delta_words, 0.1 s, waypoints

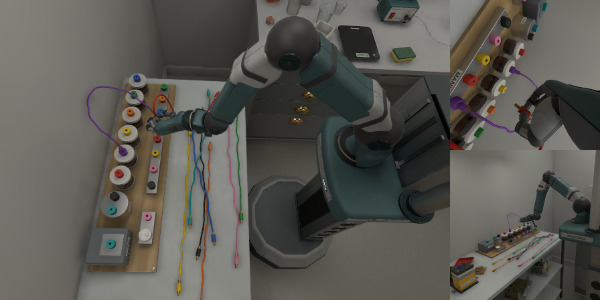R -191 796 508, -59 37 72, -77 0 -64, 1, tips 18 37 106, 18 60 108, 7 45 62. Base. Camera 994, 5 90 44, 100 -6 0

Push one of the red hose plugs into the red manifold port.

R left 19 down 106 away 2 tipaway 4 ccw 1 close 1t501515491i503487492m500500500 B500500500
